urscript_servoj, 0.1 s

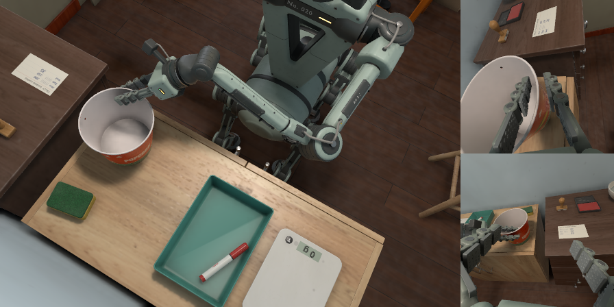R joints 12 75 59 122 94 -98 -139, 410 -430 294, 88 14 -45, -4 -93 -37, 116. L joints 80 -2 -60 89 -122 70 4, 563 -282 120, 38 -70 -60, -93 -29 -24, 25. Torso joints 199. Camera 877 129 959, -34 -13 -93, -50 87 6
servoj([0.2147, 1.3153, 1.0249, 2.1275, 1.6344, -1.7127, -2.4180]) # right
rq_move(0) # right
servoj([1.3953, -0.0329, -1.0554, 1.5471, -2.1229, 1.2156, 0.0658]) # left
rq_move(200) # left
set_torso([0.199])

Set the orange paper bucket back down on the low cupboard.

servoj([1.3942, -0.0323, -1.0538, 1.5481, -2.1221, 1.2140, 0.0657]) # left
rq_move(198) # left
